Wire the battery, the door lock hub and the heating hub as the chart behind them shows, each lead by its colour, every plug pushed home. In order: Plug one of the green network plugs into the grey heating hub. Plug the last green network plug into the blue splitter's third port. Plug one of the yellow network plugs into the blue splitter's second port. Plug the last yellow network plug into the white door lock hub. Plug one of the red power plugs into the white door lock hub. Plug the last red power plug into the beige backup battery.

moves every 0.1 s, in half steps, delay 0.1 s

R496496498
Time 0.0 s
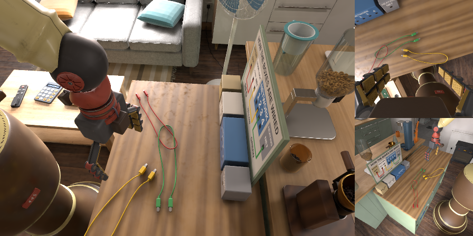C555 R462623313500600500463500407132e386481314

B500504503
B500513512
B500525524
B500537536
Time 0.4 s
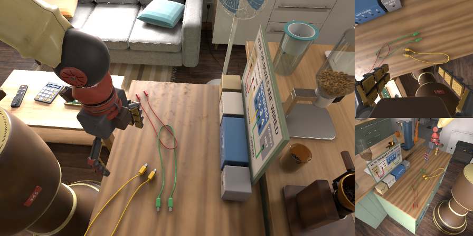C555 R464623320500600500466500406132e388481320

B500546545
B500552551
B500555553
B499554552
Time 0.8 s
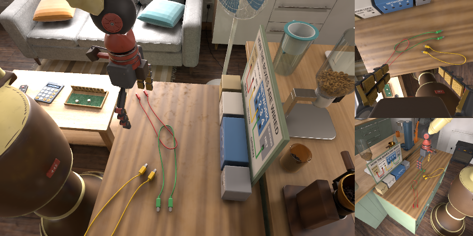C555 R470623358500600500479499402132e394481346

B499549547
R495496493 B500540539
B500530529
B500517516
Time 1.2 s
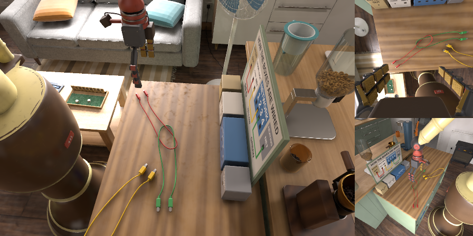C555 R470623389500600499490499400132e396481368

hold
hold
hold
hold
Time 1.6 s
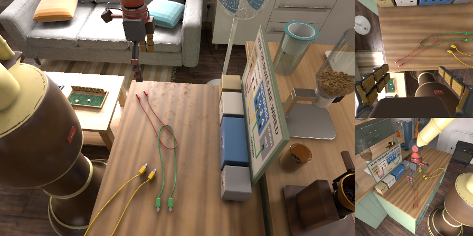C555 R470623390500600500491500400132e397481370

hold
hold
hold
hold
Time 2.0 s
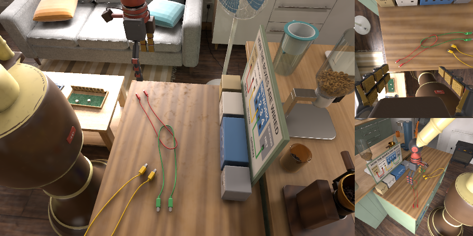C555 R471623392500600499491499400132e397481370

hold
hold
hold
R498504499e507510504
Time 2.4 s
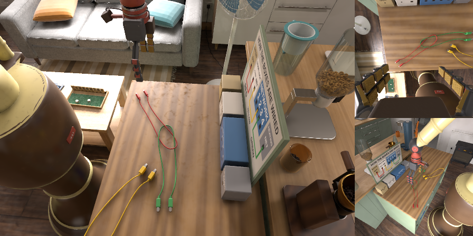C555 R471623391500600500491500400132e397481370

R498516499e508522502
R496530498e508536502
R496540498e508544502
R497552496e513550504
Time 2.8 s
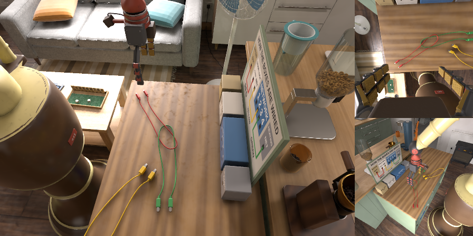C555 R471629391500600500491500400132e397487370

R497548496e512550503
R496544498e508548502
R498538499e505546503
R496538498e505546503
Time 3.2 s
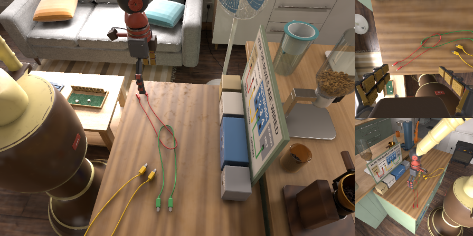C555 R470640391500600500491500400132e398497370

R499536497e505546503
R497538496e505546503
R496542498e508546502
R496540498e507546504
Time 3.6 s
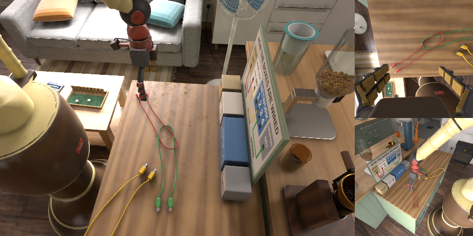C555 R471648391500600500491500400132e398506370

R498538499e505546503
R498538499e505546503
R496540498e506546501
R497534496e504544502
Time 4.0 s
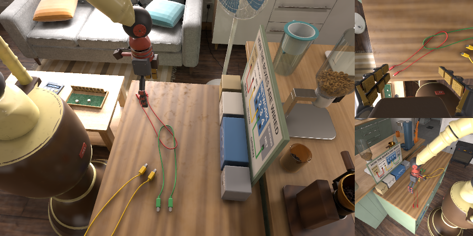C555 R470657391500600500491500400132e398514370

R499520497e498536499
R498506499
R498498499
hold
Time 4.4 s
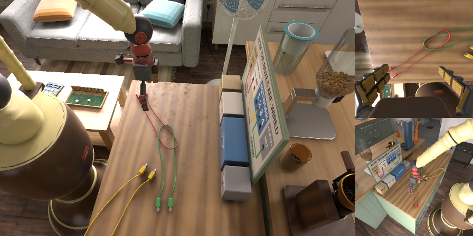C555 R470660391500600500491500400132e397519370

hold
hold
R500500487498506499496
R503502470498514499484
